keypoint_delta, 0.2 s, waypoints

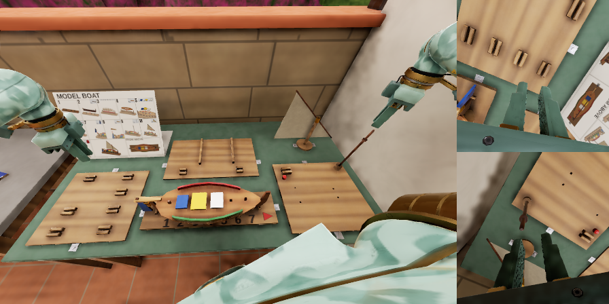R 481 302 396, -4 100 0, -66 -3 -75, 22. L -451 368 310, 0 100 0, -25 0 97, 16. Base. Head -24 49. Camera 568, 0 75 66, 100 0 0

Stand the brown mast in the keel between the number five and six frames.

R512510504505500500503500500 L500500500500500499499500499 B500500501 E503500
